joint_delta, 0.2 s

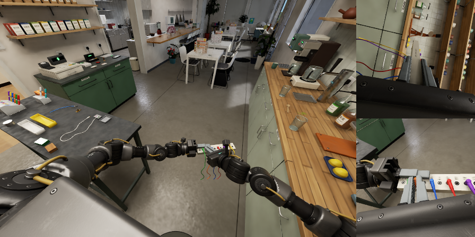R joints 46 23 -75 105 -12 -44 -118, 554 49 160, 61 63 -49, 71 -70 -1, 6. L joints 40 32 -79 80 12 22 -40, 589 53 126, 48 -88 0, 0 0 100, 19. Torso joints 822. Head 24 41. Camera 127 34 726, 69 31 -66, 41 -91 0

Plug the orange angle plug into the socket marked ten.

R504499503500486498512515 L499500502502502501503481
